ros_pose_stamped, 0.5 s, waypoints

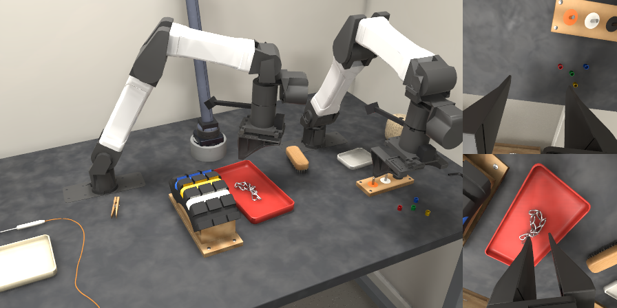R 181 26 100, 1 -3 -100, -82 58 -2, 24. L 397 295 123, -5 -3 -100, 1 100 -3, 75. Camera 1135 -380 757, -78 31 -54, 36 93 0
right_pose: {position: {x: 0.1809, y: 0.0260, z: 0.1004}, orientation: {x: 0.460, y: -0.888, z: 0.016, w: 0.005}}
right_gripper: {position: 0.0239}
left_pose: {position: {x: 0.3973, y: 0.2945, z: 0.1228}, orientation: {x: -0.004, y: -1.000, z: 0.014, w: 0.023}}
left_gripper: {position: 0.0750}

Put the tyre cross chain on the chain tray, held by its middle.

finished: true
